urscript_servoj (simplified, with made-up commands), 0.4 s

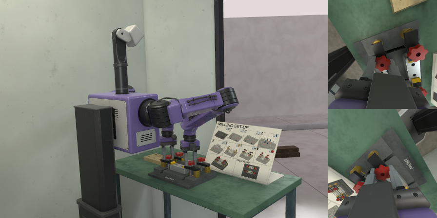R joints 104 35 57 119 -72 -74 -139, 391 -105 101, 0 0 -100, -87 49 0, 38. L joints 102 28 59 116 -70 -74 166, 390 66 102, 0 0 -100, 87 -49 0, 38. Torso joints 825. Base. Camera -784 -1189 613, 67 73 -13, 73 -68 -4
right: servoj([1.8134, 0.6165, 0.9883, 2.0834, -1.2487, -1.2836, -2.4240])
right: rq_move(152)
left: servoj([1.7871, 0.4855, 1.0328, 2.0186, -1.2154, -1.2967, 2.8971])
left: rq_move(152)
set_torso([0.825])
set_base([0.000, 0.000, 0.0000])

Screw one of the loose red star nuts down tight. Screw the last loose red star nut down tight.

right: servoj([1.8460, 0.5944, 0.9502, 2.0813, -1.2442, -1.2411, -2.0159])
right: rq_move(179)
left: servoj([1.7290, 0.5128, 1.0847, 2.0180, -1.2381, -1.3541, 2.4903])
left: rq_move(251)
set_torso([0.827])
set_base([0.000, 0.000, -0.0002])
